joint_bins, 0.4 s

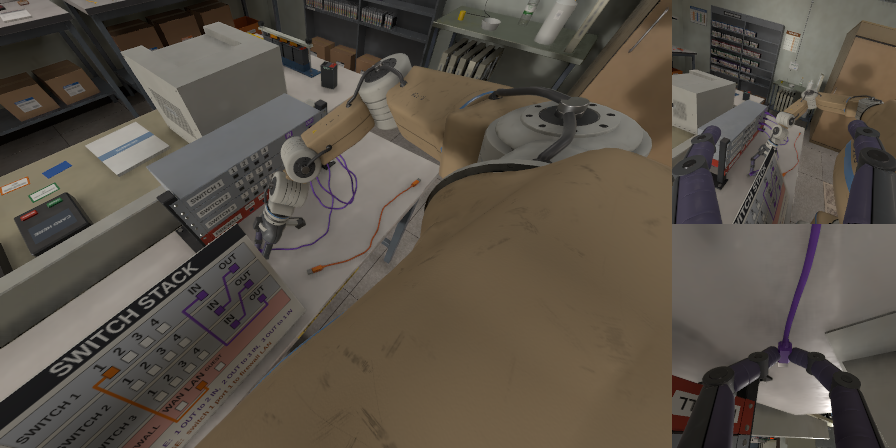R joints 76 38 -112 98 -30 -14 -8, 419 -150 835, 26 43 -87, -85 53 0, 7, tips 0 -12 145, 0 12 145. L joints 35 75 -2 130 -31 37 -152, 319 181 1325, 20 -98 -7, -93 -21 30, 126, tips 0 75 146, 0 -74 147. Torso joints 557. Base. Head -50 56. Camera 64 -53 1414, 36 -43 -83, -77 -64 0

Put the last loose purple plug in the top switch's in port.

156 176 133 173 105 113 180 0 128 124 131 128 133 133 127 128 128 128 128 128 128 255 128 128 128 128 128 128 128 128 128 128 128 128
